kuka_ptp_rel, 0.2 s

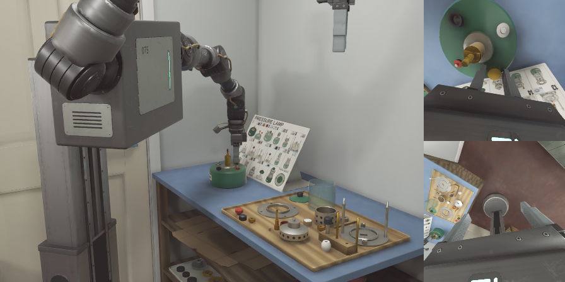R joints 141 -1 -131 70 -74 61 150, 555 -103 607, 0 0 -100, 0 -100 0, 110. L joints 15 87 -89 49 -21 36 93, 120 848 96, 0 0 -100, -26 96 0, 36. Torso joints 891. Base. Camera 580 -1041 639, -28 93 -23, 96 28 -2

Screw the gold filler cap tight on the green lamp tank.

L: PTP_REL {A1 -2.69, A2 -0.26, A3 3.60, A4 -0.57, A5 -1.20, A6 0.09, A7 21.79}
